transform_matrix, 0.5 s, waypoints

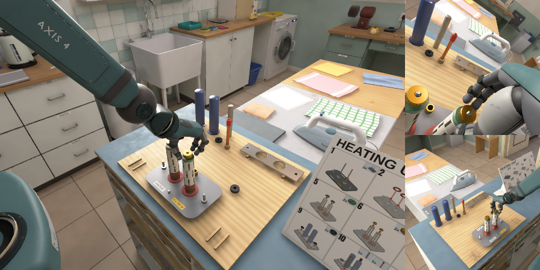R 493 -22 184, 4 12 -99, 96 -27 0, 31, tips 13 23 124, 25 68 125, 6 71 125. Base. Camera 204 -392 592, 55 58 -60, 72 -69 -2
matrix: 0.264 0.964 0.039 0.493 0.956 -0.267 0.123 -0.022 0.129 0.004 -0.992 0.184; gripper: 0.031; thumb: 0.013 0.023 0.124; index: 0.025 0.068 0.125; middle: 0.006 0.071 0.125
base: 0.000 0.000 0.000

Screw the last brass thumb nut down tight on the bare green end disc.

matrix: -0.321 0.941 0.107 0.494 0.898 0.338 -0.282 -0.020 -0.301 0.005 -0.953 0.184; thumb: 0.015 0.024 0.124; index: 0.024 0.069 0.126; middle: 0.006 0.069 0.125
